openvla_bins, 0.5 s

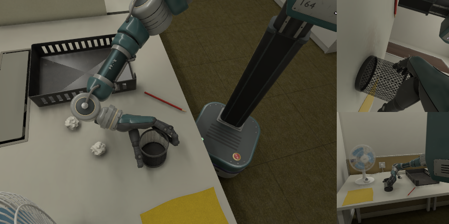R -29 111 579, 51 86 -1, 81 -47 36, 96, tips 15 -12 123, 21 103 125, 4 99 125, -13 100 122, -28 100 104. Camera 614, 7 -54 -84

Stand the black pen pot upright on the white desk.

123 120 126 128 128 128 220 128 130 129 129 128 129 128 127 128 128 127 128 128 128 128
